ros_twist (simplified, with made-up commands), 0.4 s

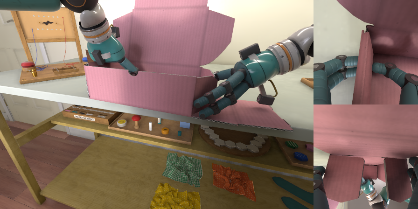R 517 27 814, -7 87 -50, -100 -7 1, 126, tips 0 -86 139, 12 86 139, -12 87 139. L 566 255 804, 50 1 -86, 2 -100 0, 19, tips 0 19 129, 12 -17 130, -12 -17 131. Base. Head 17 25. Camera 183 27 936, 86 26 -43, 29 -96 0

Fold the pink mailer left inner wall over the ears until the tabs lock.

right_twist: {linear: {x: 0.000, y: 0.000, z: 0.000}, angular: {x: 0.00, y: 0.00, z: 0.00}}
right_gripper: {position: 0.126}
right_thumb: {thumb_x: 0.000, thumb_y: -0.030, thumb_z: -0.028}
right_index: {index_x: 0.000, index_y: 0.038, index_z: -0.024}
right_middle: {middle_x: 0.000, middle_y: 0.035, middle_z: -0.020}
left_twist: {linear: {x: 0.003, y: -0.001, z: -0.002}, angular: {x: 0.00, y: -0.04, z: 0.01}}
left_gripper: {position: 0.003}
left_thumb: {thumb_x: 0.000, thumb_y: 0.000, thumb_z: 0.000}
left_index: {index_x: 0.000, index_y: 0.000, index_z: 0.000}
left_middle: {middle_x: 0.000, middle_y: 0.000, middle_z: 0.000}
cmd_vel: {linear: {x: 0.000, y: 0.000}, angular: {z: 0.000}}
head: {pan: 0.00, tilt: 0.00}
